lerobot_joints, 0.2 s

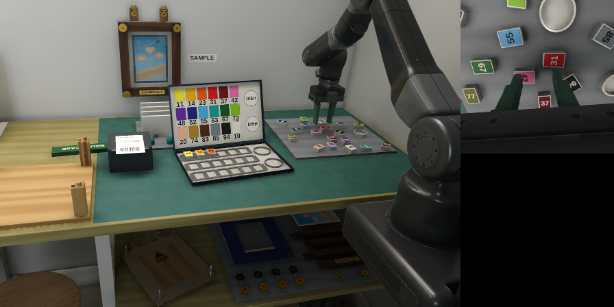R joints 1 62 59 0 59 -2, 700 -75 861, 0 0 -100, 2 -100 0, 43. Torso joints 487. Base. Camera -512 598 1382, 86 -25 -45, -25 -97 5
{"j1.pos": 0.9, "j2.pos": 62.1, "j3.pos": 58.8, "j4.pos": 0.1, "j5.pos": 59.3, "j6.pos": -2.2, "grip.pos": 39, "t1.pos": 487.1, "forward.pos": 0.0, "left.pos": 0.0, "turn_left.pos": 0.0}

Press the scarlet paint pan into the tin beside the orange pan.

{"j1.pos": 2.9, "j2.pos": 64.2, "j3.pos": 54.8, "j4.pos": 0.1, "j5.pos": 60.8, "j6.pos": 1.6, "grip.pos": 39, "t1.pos": 487.2, "forward.pos": 0.0, "left.pos": 0.1, "turn_left.pos": 0.0}
